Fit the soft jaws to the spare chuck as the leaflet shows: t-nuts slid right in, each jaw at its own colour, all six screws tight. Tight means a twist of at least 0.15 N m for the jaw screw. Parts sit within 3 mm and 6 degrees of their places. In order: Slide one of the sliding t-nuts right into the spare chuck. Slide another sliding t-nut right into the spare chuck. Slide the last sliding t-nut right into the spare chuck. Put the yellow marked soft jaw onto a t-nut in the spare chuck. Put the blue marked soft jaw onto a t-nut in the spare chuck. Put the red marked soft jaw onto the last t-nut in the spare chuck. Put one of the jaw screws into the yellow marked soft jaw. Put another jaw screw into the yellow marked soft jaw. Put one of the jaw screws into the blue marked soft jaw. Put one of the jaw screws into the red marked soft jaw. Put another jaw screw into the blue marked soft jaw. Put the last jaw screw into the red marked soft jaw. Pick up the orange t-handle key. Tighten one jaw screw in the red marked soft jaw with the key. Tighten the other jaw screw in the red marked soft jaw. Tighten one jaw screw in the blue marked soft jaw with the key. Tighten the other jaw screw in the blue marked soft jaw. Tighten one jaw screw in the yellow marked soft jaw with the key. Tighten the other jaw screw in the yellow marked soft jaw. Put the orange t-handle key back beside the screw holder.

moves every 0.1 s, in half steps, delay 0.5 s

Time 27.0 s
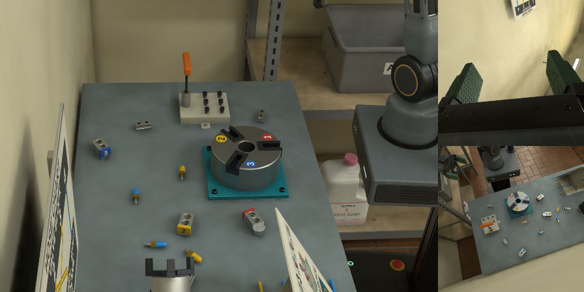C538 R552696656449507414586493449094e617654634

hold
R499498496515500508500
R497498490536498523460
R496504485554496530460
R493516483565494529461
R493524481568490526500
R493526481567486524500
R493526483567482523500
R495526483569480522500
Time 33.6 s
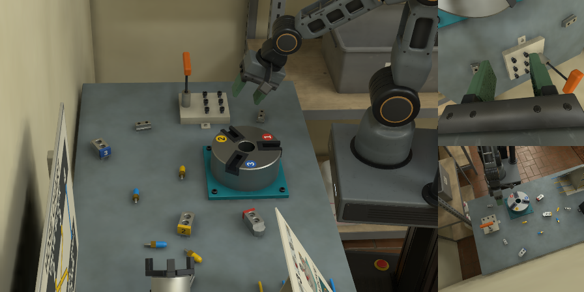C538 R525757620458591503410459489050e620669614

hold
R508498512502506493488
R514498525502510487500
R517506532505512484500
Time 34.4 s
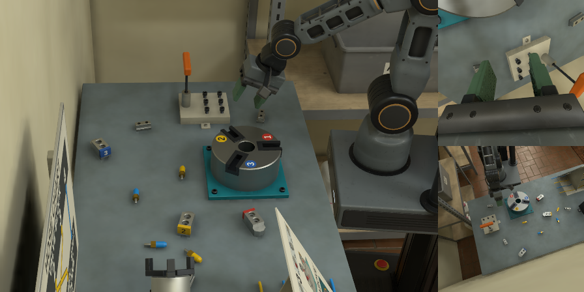C538 R527759623462592505408463492050e621673614

R521522539508514480500
R521524539510514480500
R524524541510514478500
R522524537510514480500
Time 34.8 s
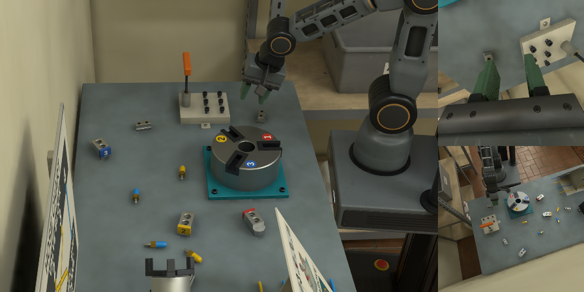C538 R531762630475596511403475498038e617673614

R519524534510512484500
R513532527507508489500
R509538520504506492500
R504526511
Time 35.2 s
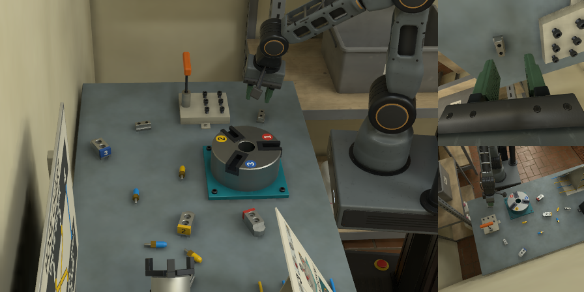C538 R536768639494598520401492508038e609673616

R501510504
hold
hold
R501520508
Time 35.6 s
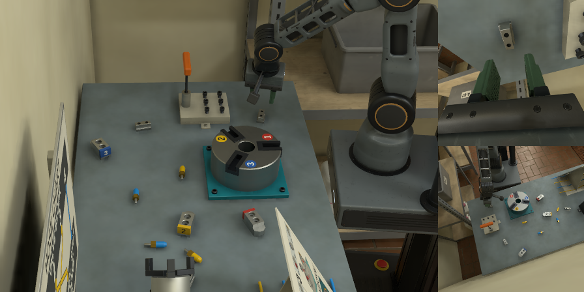C538 R539773645504597525401500514038e604673617

R502540514500498500462
R501548516
R502538512
R502522506
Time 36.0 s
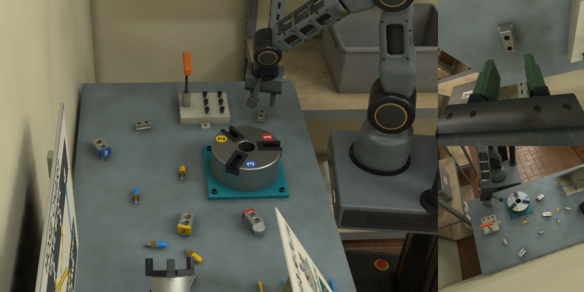C538 R539776646505597525401501515038e601674618

hold
hold
hold
hold
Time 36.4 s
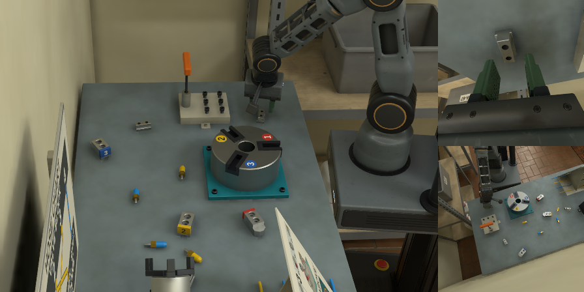C538 R540784649505597525401501514036e595675620

hold
R494468496499494503500
R488442489497488503500
R479444479494482508500
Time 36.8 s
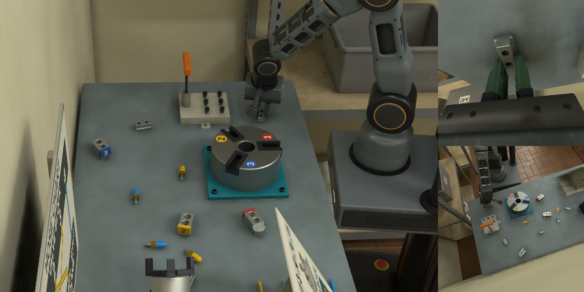C538 R540785649505597525401501514013e594675620

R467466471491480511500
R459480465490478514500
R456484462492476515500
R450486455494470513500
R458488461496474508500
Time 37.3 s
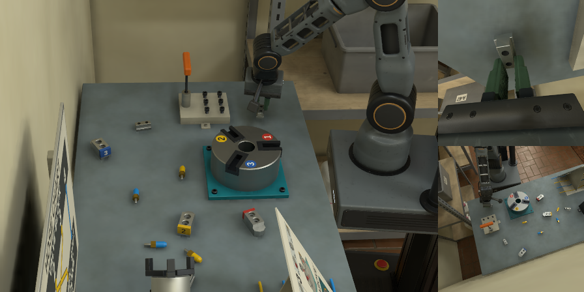C538 R538777647501597524400499509013e601674618

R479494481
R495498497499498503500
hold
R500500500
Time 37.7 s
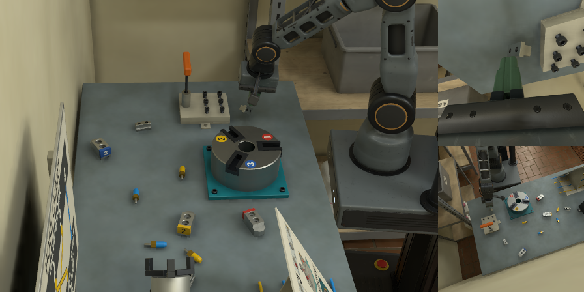C538 R530773640488598517401489492000e602674617

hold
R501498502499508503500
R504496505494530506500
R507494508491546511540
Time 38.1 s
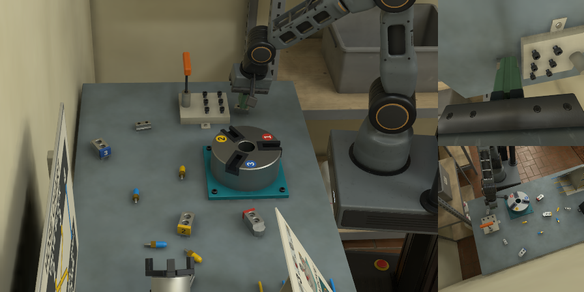C538 R525772636484598515402486483000e602674617

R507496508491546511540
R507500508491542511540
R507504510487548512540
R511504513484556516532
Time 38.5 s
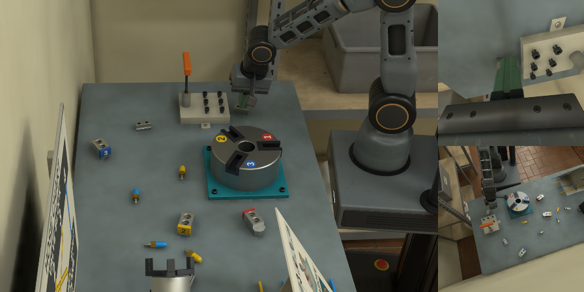C538 R525772636483598515402486485000e602674617

R511504515482564516500
R511504513484562516500
R507502510485552513500
R507502510485546513500
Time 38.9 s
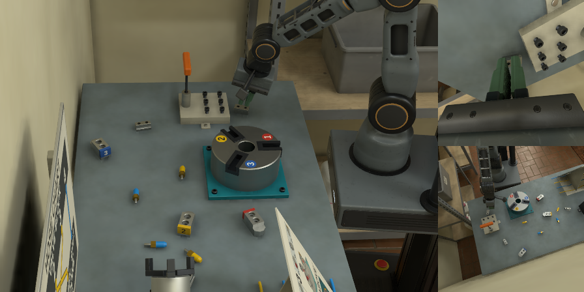C538 R527771638480597514404478518010e605673617

R508502512483550514500
R508502512481558514500
R510504512477562514500
R511504513477560514500
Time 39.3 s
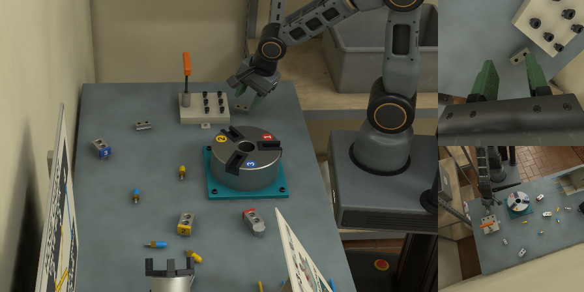C538 R529772641474596512428473563042e608673617

R508504512481552512500
R507504510483544512500
R507504510482544510500
R506508511482544510500
